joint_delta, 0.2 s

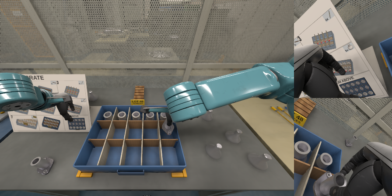R joints 109 26 -95 132 67 -105 122, 407 -96 1013, -1 0 -100, 94 -34 -1, 12, tips 15 27 124, 15 65 125, 7 45 63. L joints 105 77 -92 136 58 -87 83, 437 330 1017, 0 0 -100, -92 -40 0, 31, tips 15 -15 125, 15 -78 126, 6 -43 74. Torso joints 286. Base. Head 0 41. Camera 160 0 1349, 75 0 -66, 0 -100 0

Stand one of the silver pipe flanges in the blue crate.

R491490429500452538537488t501512497i502488497m500500500 L498499498499498501501501t499500500i500500500m500500500 T501 B500500500
